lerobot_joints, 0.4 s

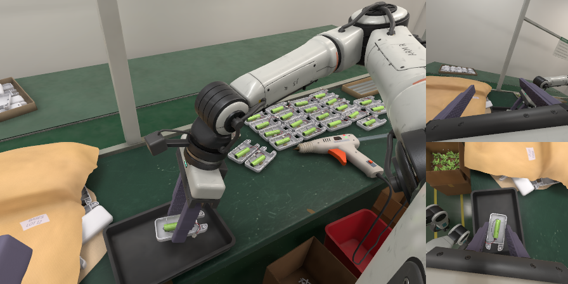R joints -36 95 24 135 -102 62 20, 365 -306 64, 26 15 -95, 51 -86 1, 47. L joints 18 -2 -11 138 -128 78 7, 423 -33 314, 48 -88 -7, -79 -46 42, 128. Torso joints 281. Camera 216 -8 520, 21 -76 -62, -96 -28 2
{"right_j1.pos": -36.4, "right_j2.pos": 95.2, "right_j3.pos": 24.1, "right_j4.pos": 134.8, "right_j5.pos": -102.2, "right_j6.pos": 61.6, "right_j7.pos": 19.6, "right_grip.pos": 37, "left_j1.pos": 18.1, "left_j2.pos": -1.7, "left_j3.pos": -10.9, "left_j4.pos": 138.0, "left_j5.pos": -127.7, "left_j6.pos": 77.6, "left_j7.pos": 7.0, "left_grip.pos": 100, "t1.pos": 281.1}

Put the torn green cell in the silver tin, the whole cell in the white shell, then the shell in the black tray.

{"right_j1.pos": -41.1, "right_j2.pos": 99.8, "right_j3.pos": 24.2, "right_j4.pos": 133.3, "right_j5.pos": -103.9, "right_j6.pos": 55.9, "right_j7.pos": 22.3, "right_grip.pos": 32, "left_j1.pos": 18.2, "left_j2.pos": -1.7, "left_j3.pos": -10.9, "left_j4.pos": 137.9, "left_j5.pos": -127.6, "left_j6.pos": 77.6, "left_j7.pos": 7.0, "left_grip.pos": 100, "t1.pos": 280.7}
